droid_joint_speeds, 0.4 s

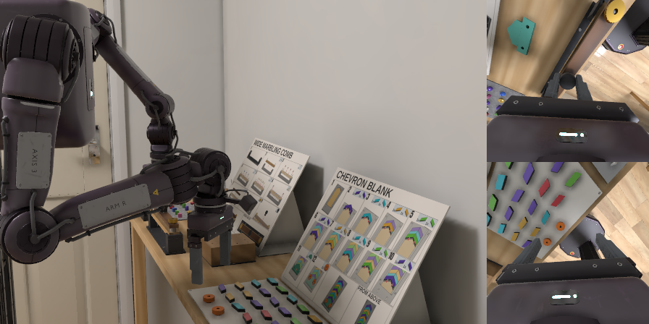R joints -10 5 -23 117 2 -105 56, 361 -105 112, 0 0 -100, -57 -82 0, 110. L joints -13 106 -34 111 -40 0 -126, 290 482 110, 0 0 -100, -80 -59 0, 30. Torso joints 844. Base. Camera 229 -1284 531, 16 97 -17, 99 -17 -1

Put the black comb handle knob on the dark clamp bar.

[0.00, 0.00, 0.00, 0.00, 0.00, 0.00, 0.00, 0.00, -0.11, 0.06, 0.04, 0.01, 0.09, 0.03, -0.80, 0.59, 0.000, 0.000, 0.000, 0.000]
